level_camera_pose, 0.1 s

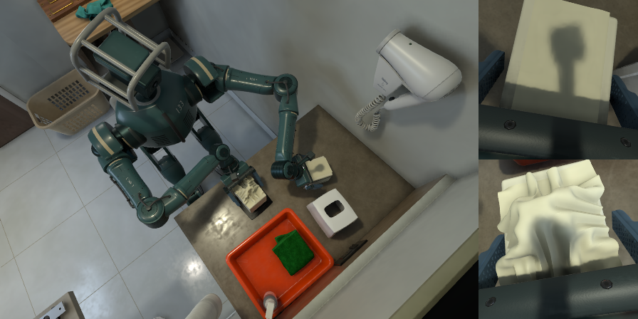R -66 977 246, 46 69 -56, -77 -1 -64, 110. L 189 989 326, 64 75 19, 29 1 -96, 110. Base. Camera 1047, -10 92 37, 99 11 0
R483744311546569444423499436110 L547747332564575519529501404110 B500500500

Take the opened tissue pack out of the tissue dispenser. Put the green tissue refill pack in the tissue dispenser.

R483744311546569444423499436078 L547747332564575519529501404078
